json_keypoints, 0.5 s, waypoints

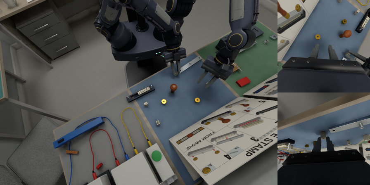R 372 116 34, 65 4 -76, -6 100 0, 17. L 496 200 98, 24 -40 -88, -72 -69 12, 32. Camera 734 -87 705, -40 -3 -92, 18 98 -12
{"right": {"points": [294.1, 111.7, 125.3, 372.6, 97.6, 33.8, 370.6, 134.6, 33.8]}, "left": {"points": [467.0, 247.8, 204.0, 477.2, 181.9, 100.9, 514.6, 217.7, 94.9]}}

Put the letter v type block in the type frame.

{"right": {"points": [289.8, 97.1, 162.0, 363.6, 78.9, 68.0, 367.0, 108.7, 69.7]}, "left": {"points": [467.1, 247.9, 204.0, 477.3, 182.0, 100.9, 514.7, 217.8, 94.8]}}
